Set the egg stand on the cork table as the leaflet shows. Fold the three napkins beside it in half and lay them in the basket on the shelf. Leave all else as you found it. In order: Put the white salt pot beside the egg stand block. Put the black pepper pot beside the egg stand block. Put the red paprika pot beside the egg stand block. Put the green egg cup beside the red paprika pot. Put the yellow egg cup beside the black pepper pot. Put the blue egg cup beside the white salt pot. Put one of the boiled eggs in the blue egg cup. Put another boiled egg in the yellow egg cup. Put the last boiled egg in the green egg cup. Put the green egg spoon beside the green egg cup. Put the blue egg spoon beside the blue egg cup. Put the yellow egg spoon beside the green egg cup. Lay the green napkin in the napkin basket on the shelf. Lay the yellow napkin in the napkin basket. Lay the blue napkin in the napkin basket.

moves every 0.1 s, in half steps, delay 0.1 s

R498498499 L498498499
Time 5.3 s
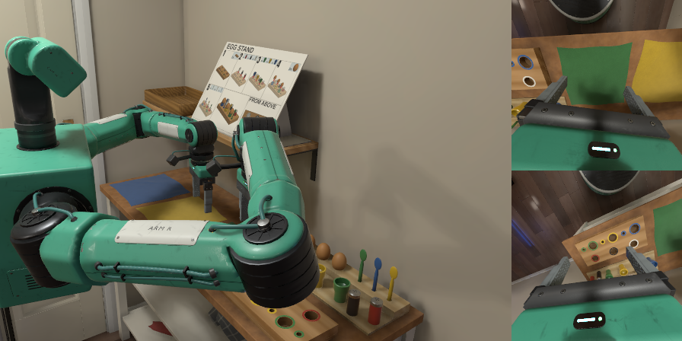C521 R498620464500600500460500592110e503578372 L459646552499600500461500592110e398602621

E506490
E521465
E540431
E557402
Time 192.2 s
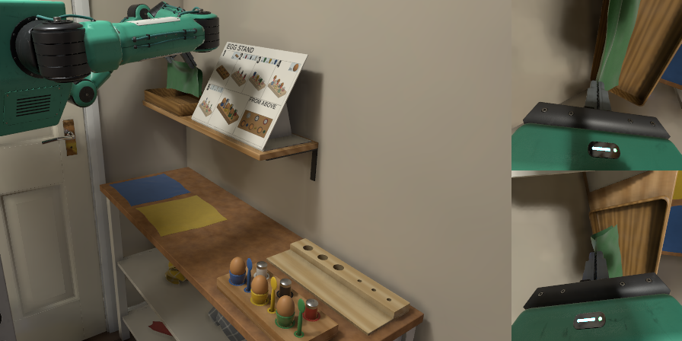C521 R440562673545583533434556451002e457522571 L414562709546582534434557451002e340580641

R538504524495500506500 L536504525496500507500
R534504523496500507500 L533502521495500506500
R526502517 L525500515497500505500
R517500510499500502500 L515500510499498502500
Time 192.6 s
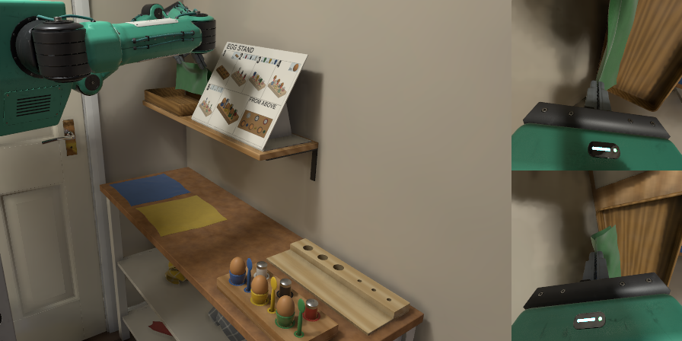C521 R448563679541586530431551449002e454523573 L422563715541586530431551449002e345570643

R507498502 L505498503
L499496498500500500500
hold
hold
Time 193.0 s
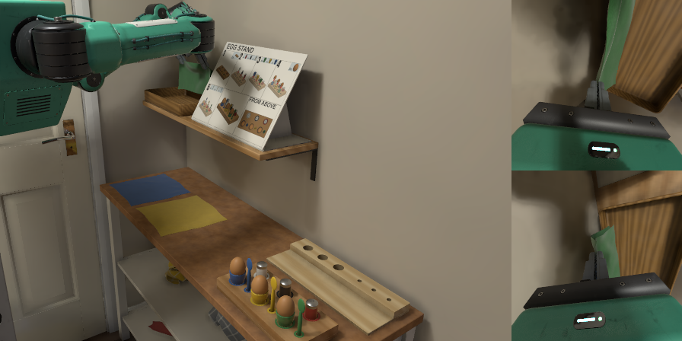C521 R449563680540587530430550449002e453524574 L423563716540586530431550448002e347567644

hold
hold
L499498498
hold
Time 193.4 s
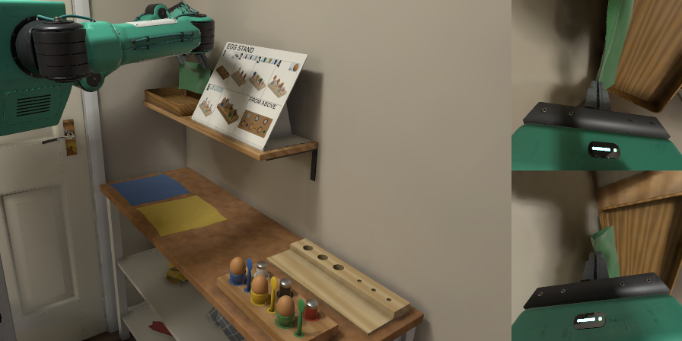C521 R449563680540586530430550449002e453524574 L423563716540586530431550448002e347567644

hold
hold
hold
hold
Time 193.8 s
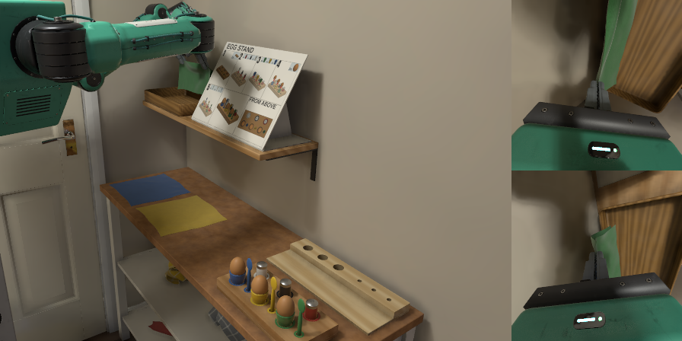C521 R449563680540586530430550449002e453524574 L423563717540586530431550448002e347567644

R497498497
hold
hold
hold
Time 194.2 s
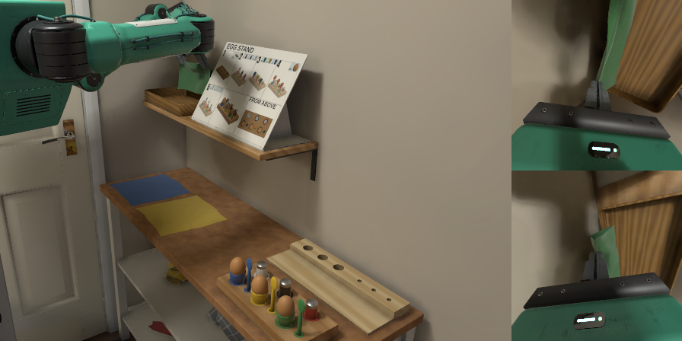C521 R449563680541586530430550449002e453524574 L424563717540586530431550448002e347567644

hold
hold
hold
R499498498 L499500496
R502508499499498502500 L501508498499500502500
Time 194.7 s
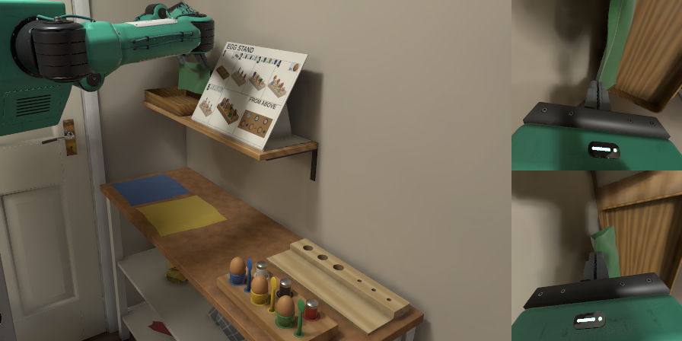C521 R449563680540586530430550449002e453524574 L424563717540586530431550448002e347567644

R504518501 L504516501
R509524502499500502500 L507522502499500502500
R506526500499500502500 L504528501497500503500
R501526498499500504500 L499526496497500503500
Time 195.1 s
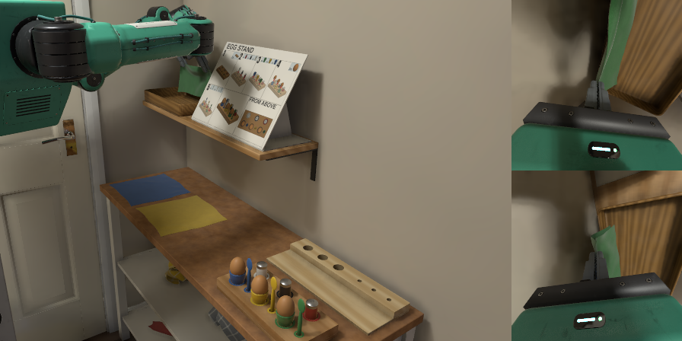C521 R450567681539587529430548448002e453526574 L425567717539587529430548448002e347567644

R494524493499500502500 L493524492
R488518489499500502500 L488520489499500502500
R483516484499500502500 L483518486
R483516484 L483514484
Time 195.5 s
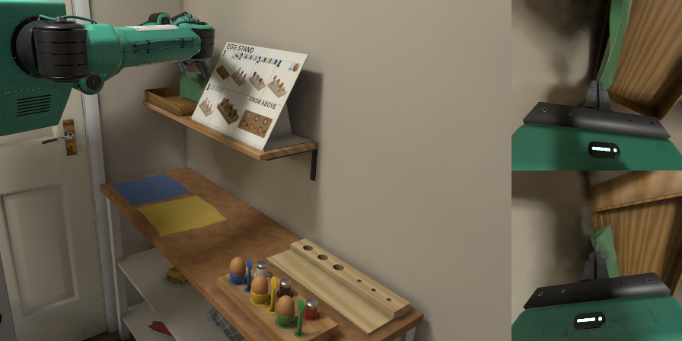C521 R450573681537589528429546447002e453529574 L424573717537589528429546447002e347570643

R483518486498500501500 L483518484499500502500
R483516486499500502500 L482516489
R483516486499500502500 L482516487499500502500
R485516486499500502500 L483516486
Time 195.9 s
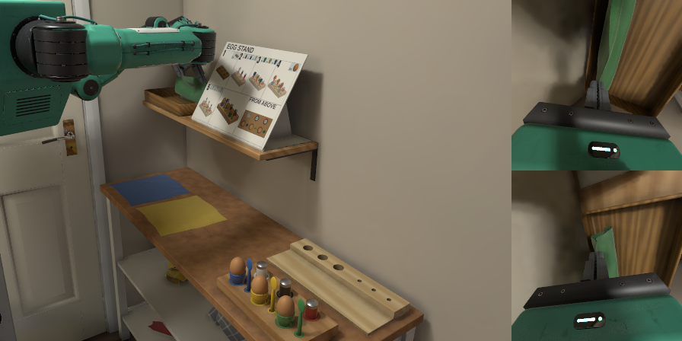C521 R446577678536589527428545447002e454531573 L420577714536589527428545447002e344575641

R483516484 L483516484499500502500
R483516484499500502500 L483516486
R483516484 L485516486498500501500
R483516486498500501500 L483518484
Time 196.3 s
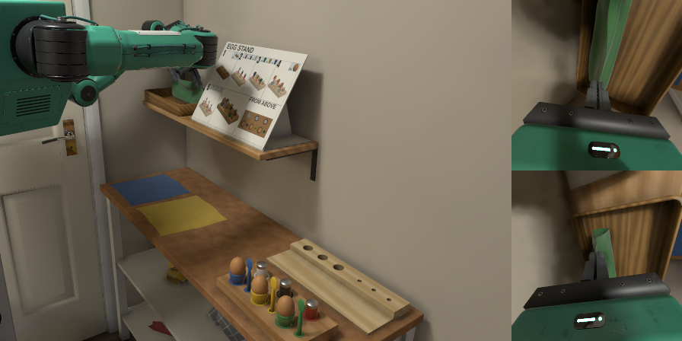C521 R443581675534590526428543446002e455534572 L417581711535590526428544446002e342580640

R483518486498500501500e497504503 L483516486499500502500
R482518487499500502500 L483516486
R483514486499500502500 L483514486499500502500
R483514484499500502500 L483516484
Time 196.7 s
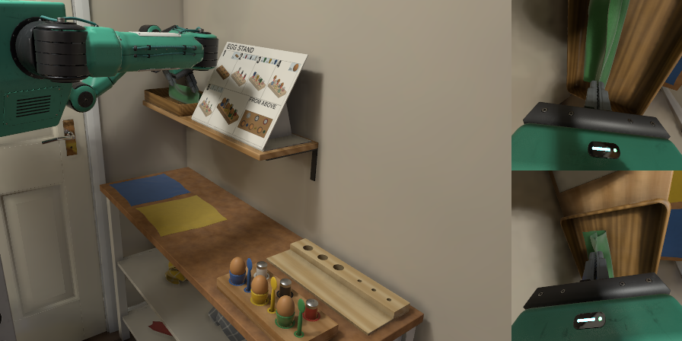C521 R439585673534591525427542446002e456535572 L413585709534591525427542446002e340585638

R485516484 L483516486499500502500
R485516486499500502500 L484516488
R486516487 L486514487
R486514487498500501500 L486514487498500501500
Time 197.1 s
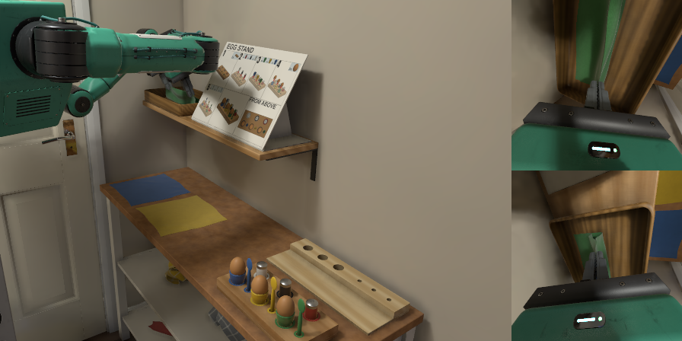C521 R436589670532591525427540445002e457538571 L410589706532591524427541445002e337589636

R486512487498500501500 L486514487499500502500
R486512487499500502500 L486514487499500502500e487508500
R486514487 L486512487499500502500
R486514487499500502500 L486512487
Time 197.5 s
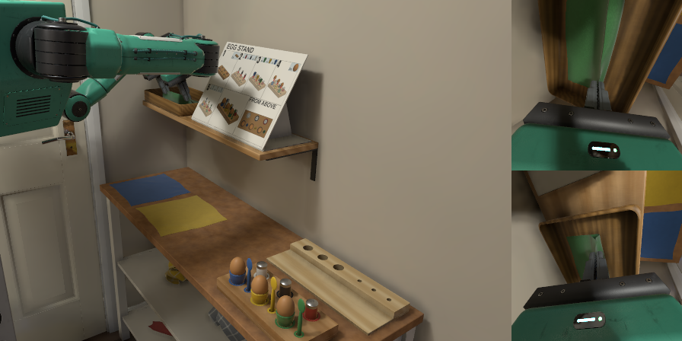C521 R433592668531592523426539445002e457540571 L407592704531592524426539445002e335592635

R486514487 L486514487498500501500
R486512489 L486512487498500501500
R489510491 L488510489499500502500
R493506492499500502500 L494506493
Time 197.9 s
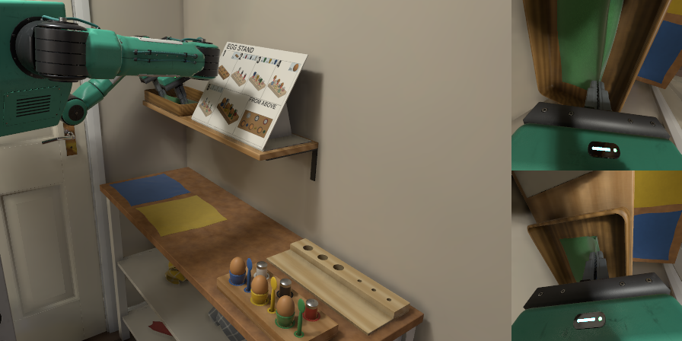C521 R430596666530593523426538445002e457542570 L404596702531593522426538444002e332595633

hold
R499498496500500500500
hold
hold
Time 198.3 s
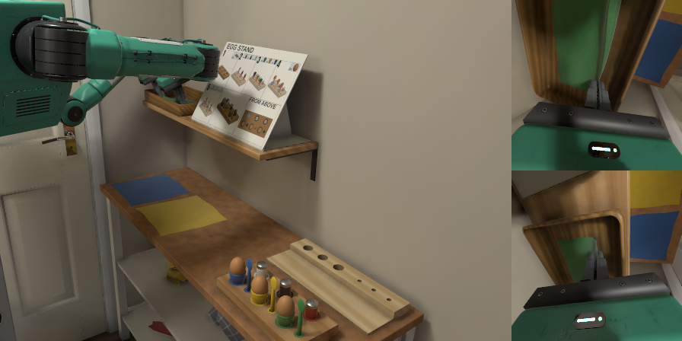C521 R429597665530593522426537444002e457542570 L403597701530593522426537444002e332596633

hold
hold
R499498498500500500510 L499498496500500500510
R499498498500500500508 L499498496500500500508
hold
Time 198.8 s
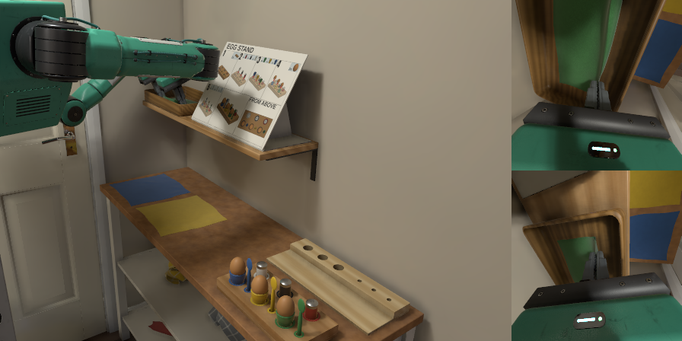C521 R429597665530593522426537444011e457542570 L403597701530593522426537444005e332596633

hold
R499498496500500500509 L499496498500500500509
hold
hold
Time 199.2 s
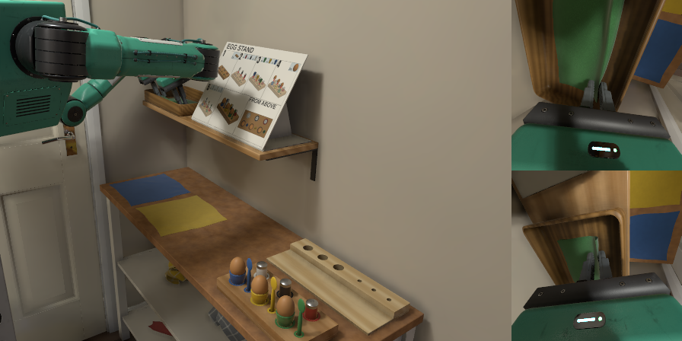C521 R429597665530593522426537444011e457542570 L403597701530593522426537444019e332596633

L499498496
hold
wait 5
R496488495502500499500 L496488495501500498500
R494478493503500497500 L494478493503502497500
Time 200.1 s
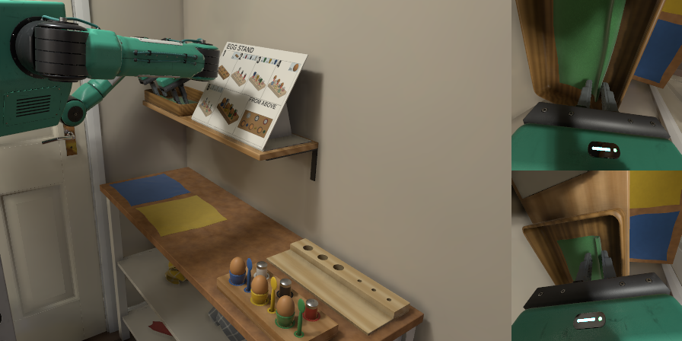C521 R429596665530593522426537444019e457542570 L403596701530593522426537444019e332596633

R491470490503500495500 L489470491505502496500
R488466489503500495500 L488466489505500494500
R488464489505500494500 L488466489505500494500
R488466489505500494503 L488468489505500494503
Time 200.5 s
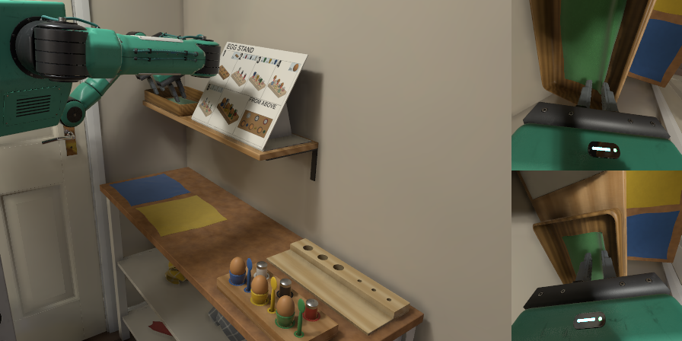C521 R427590664533591525427541445019e458540570 L401590700534591525427542446019e331597633

R486468487504500493500 L486468487505500494500
R483466484506500492508 L483466484506500492509
R480466481507500490500 L480466481507500490500
R479466477509500489500e502478499 L479468479507500490500
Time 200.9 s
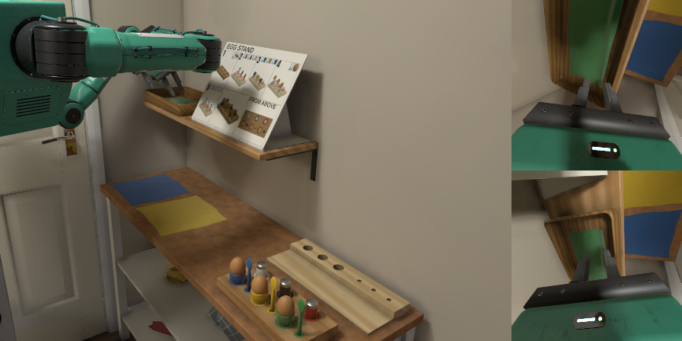C521 R424583661538588529430548447028e458536570 L398583697538588529429548448028e330598632

R482474480508500491500 L484474482508500491500
R490482486504500493500 L488482487505500494500
R496492493 L494490493501500498500
R499496498500500500503 L499496496501500498503
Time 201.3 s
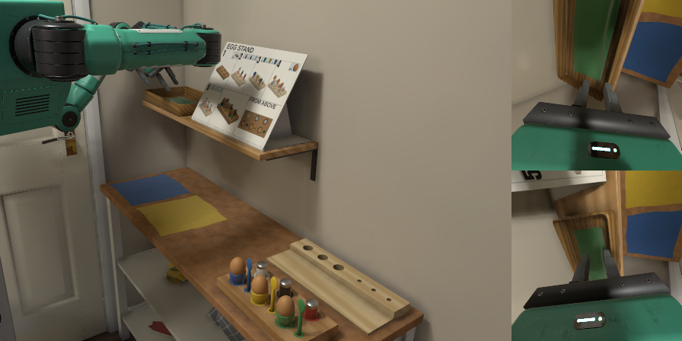C521 R421578658544584533433555450028e459532569 L394578694543584533432554450028e328600630

R499498498
L501498496500500500500
L499496496
hold
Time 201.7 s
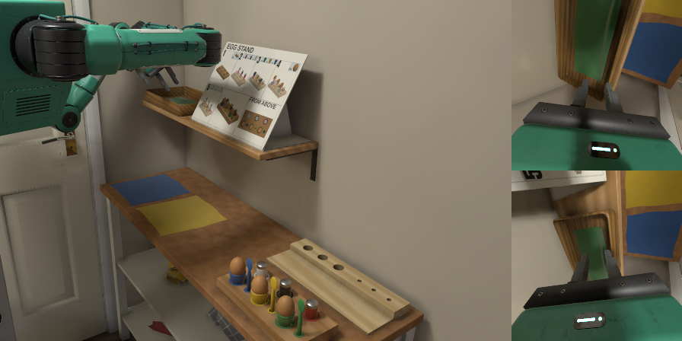C521 R421578658543584533433554450031e459532569 L395578694544584533433555450031e327601630

L499498498
hold
hold
hold
R492500488501500498500 L492498488501500498500
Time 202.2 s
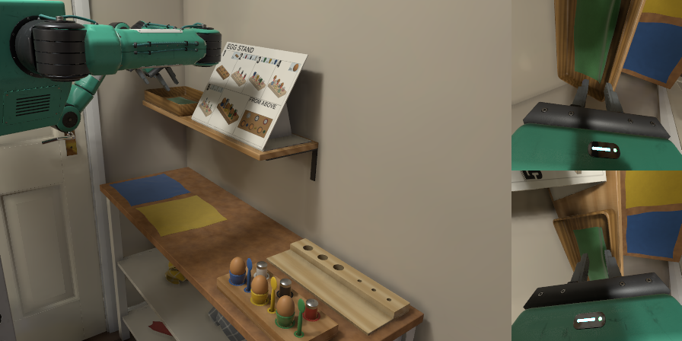C521 R421578658543584533433554450031e459532569 L395578694544584533433555450031e328601630

R486502479505502494500 L486500479503500495500
R476504469506502492500 L476502469506500492500
R470504461507500490500 L472502462508500491500e472536475
R466508454507500488500 L468508455507500490500e466542468
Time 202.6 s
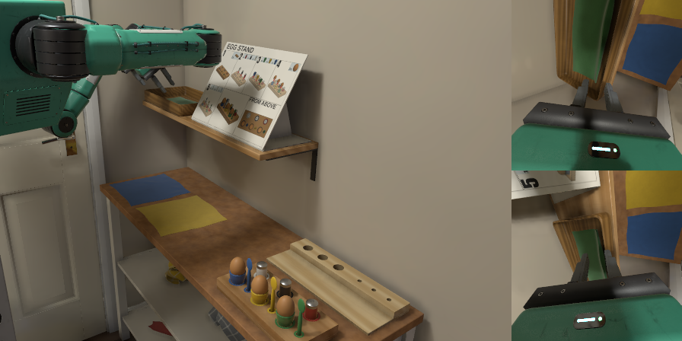C521 R417579653547581535435559452031e459532569 L391579689548580535435559452031e325605627

R466514449509500487500 L468512449509500487500
R474524447506500492500e501512498 L476522447
R488536445503502495506e508516491 L488534445503500497506
R505550444498502501500e519526480 L504550443500500500500
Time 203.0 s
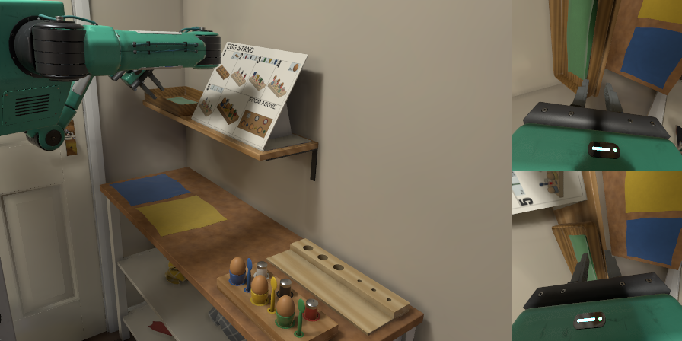C521 R411583643553575540440566455031e459534569 L385583679553575539440566455031e317614617

R517562445495500506505e532536466 L517564445495500506506
R522568446494500508500 L522566448494500508500
R524570447494500508505 L524568447494500508505
R524568447494500508500 L524568447494500508500
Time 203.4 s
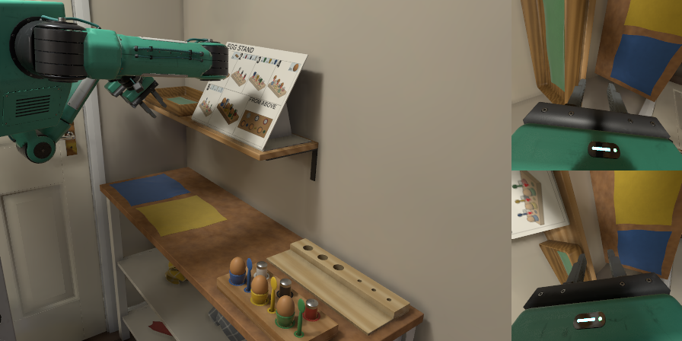C521 R414597631550578537437563454047e464541563 L389597667550578537438563453047e314621606

R522568448494500508504 L522570448494500508504
R523568450494500508500e526532455 L522570448494500508500
R523570450494500508500e526530453 L523570450494500508500
R523572452491500511500e527532448 L523570450491500511500
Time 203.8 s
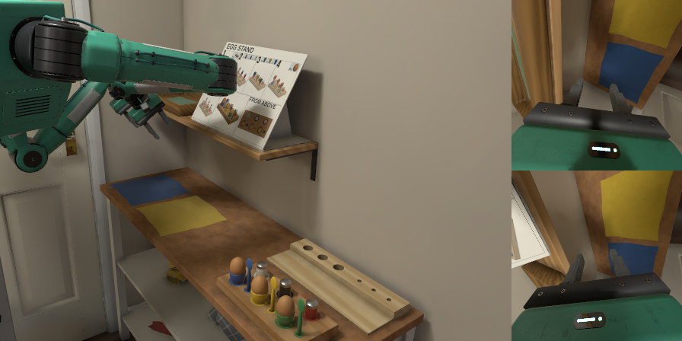C521 R420613620545582534434557451051e471549553 L394613656545583534434556451051e312625594

R523572452489500514500e524530447 L521572450489500514500
R523572451490500515500e522528446 L521572452490500515500
R521572452490500515503e520528446 L521572452490500515503
R521572452490500515500e518526447 L521572452487500514500
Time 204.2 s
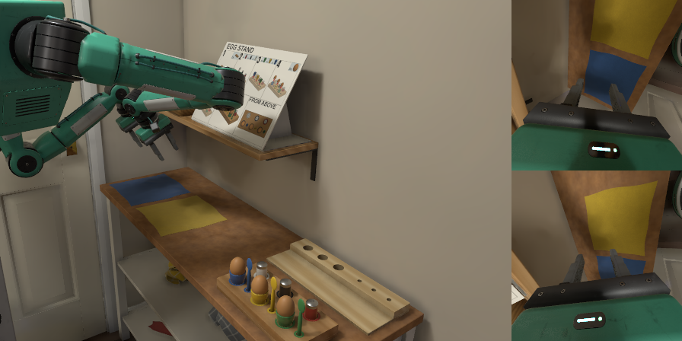C521 R425629609536589527428545447051e476556541 L399629646536589527428545446052e312626587

R521572452488500516504 L519572453487500514500
R520570455488500516500 L520570455489500514500
R519568459489500514500 L519568457489502514500e516498489
R517562466491500513500 L517562466489500514500e518496497
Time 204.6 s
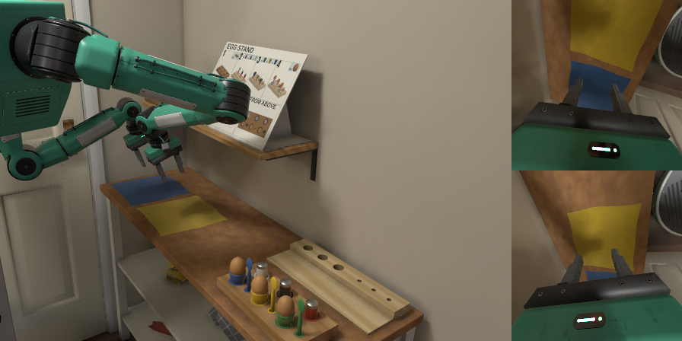C521 R430646599526595519424532444055e480562530 L404645635526595519424532443054e315627581

R517558474491500513500 L516556475489500514503
R516550483491500513500 L514550483491500513500
R513548488489500514500 L511548488489500514500e520490525
R513546496489500514500 L511546495489500514500e517488543
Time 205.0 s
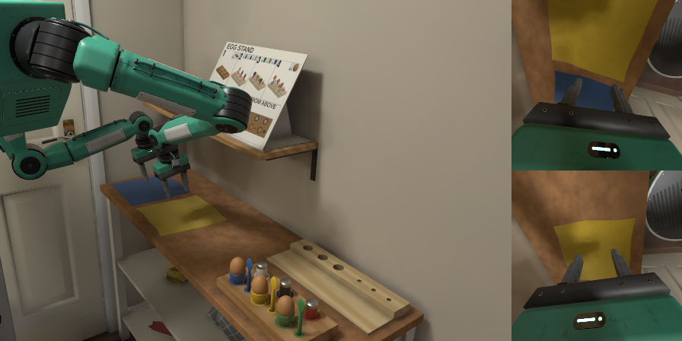C521 R434659594516598512421520442055e480566523 L408658630515598512421519441057e320626580

R511548501490500515500 L511548501489500514500e524486539
R511544501490500515500 L511544501489500514500e528484538
R513538500491500513500 L511540501489500512500e524482541
R508530500492500509500 L507530502492500509500e522484531
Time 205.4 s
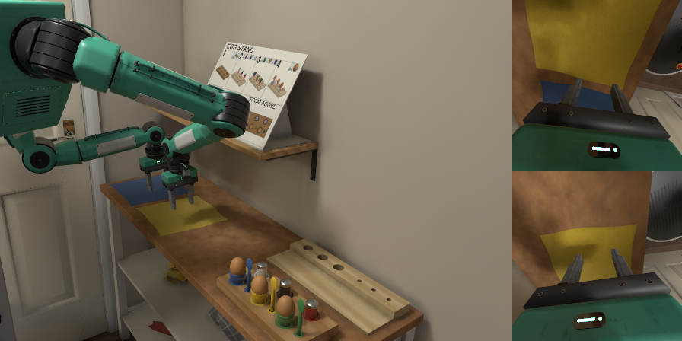C521 R438669594504600503420505441055e479569523 L411669630504600504420505440057e324623588

R502520499495500506500 L502520501495500506500e518488518
R498510501 L499508498e512494507
hold
R498496499500500500500 L498498499500500500500
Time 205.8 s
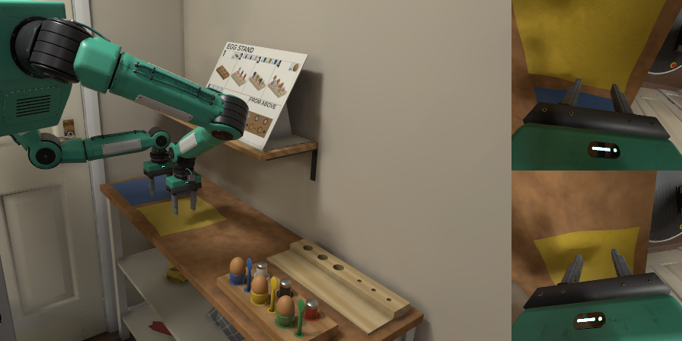C521 R438674594500600500420501440055e478571524 L413673630500600500420500440057e327621592

R499496498
R500498500
hold
hold
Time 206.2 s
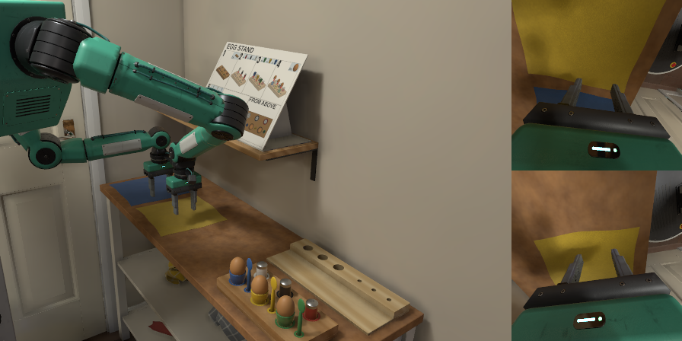C521 R439673594500600500420500441055e478571524 L413673630500600500420500440057e327621592

hold
hold
R496498501 L496498501
L495498504
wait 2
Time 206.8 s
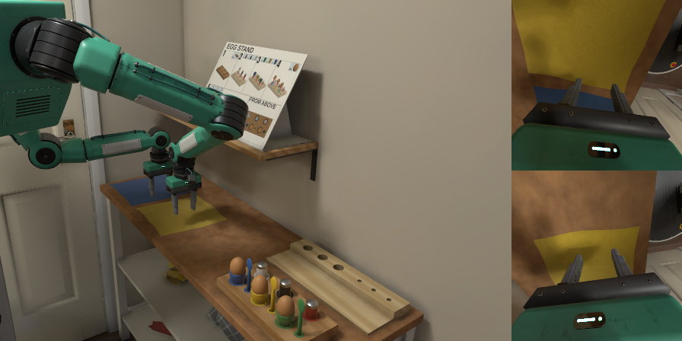C521 R439673594500600500420500440055e478571524 L412673631500600500420500440057e327621592

hold
R502504501 L505504503
R506510505500502500500 L510510507500502500500
R510514507500504500500 L515514510500504500500
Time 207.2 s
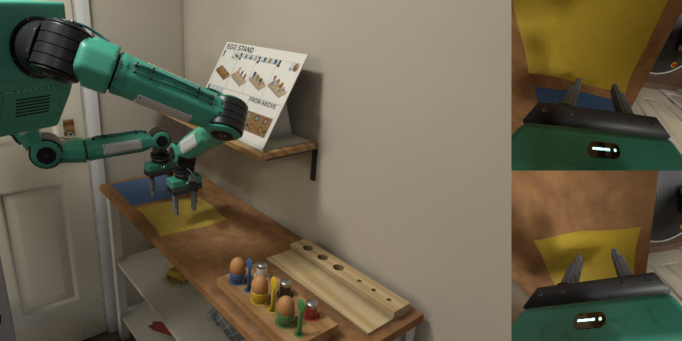C521 R439674595500600500419500441055e478571524 L413674631500600500420500440057e328620593

R512518507500504500500 L522518512499504498500
R512520507500504500500 L523520514499504498500
R510518507500504500500 L520520513500504500500
R508516506 L516516512500504500500
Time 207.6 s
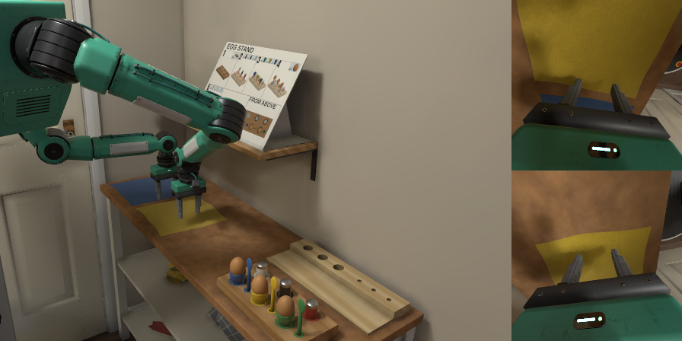C521 R442679596500600500418500443055e476573525 L418679634500600500418500443057e333617595

R507516504500502500500 L510516507
R505516503e493506512 L505516503
R501516502 L502516499
R498514501 L500514500
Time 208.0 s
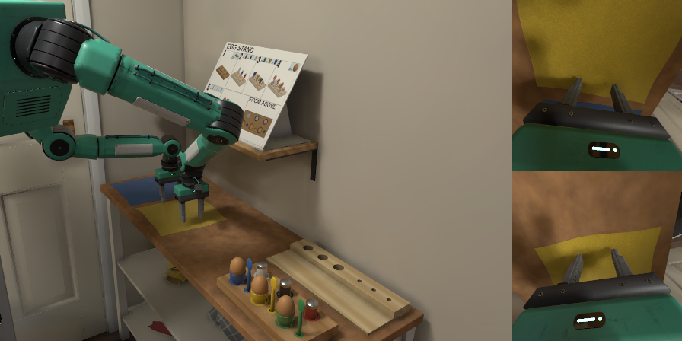C521 R444683598500600500417500444055e475575526 L421683636500600500417499444057e337615597

R498512499 L498512501
R498506499
hold
R498498499 L496498499
